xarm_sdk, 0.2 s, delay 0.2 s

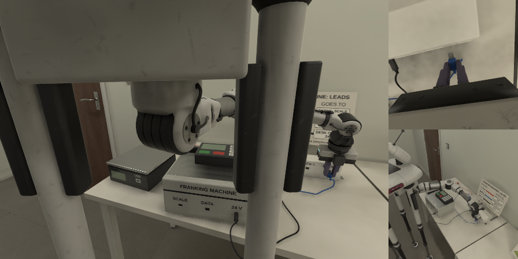R 539 -586 57, 22 -9 -97, -35 -94 1, 16. Base. Camera -118 -56 455, 96 2 -30, 1 -100 -2
arm.set_servo_cartesian([538.9, -585.9, 57.2, 179.6, -13.4, -20.1])
arm.set_gripper_position(122)
base.move(0.0, 0.0, 0.0)

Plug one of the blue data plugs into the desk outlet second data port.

arm.set_servo_cartesian([538.1, -588.9, 50.9, 179.5, -13.5, -20.1])
arm.set_gripper_position(0)
base.move(0.0, 0.1, 0.0)
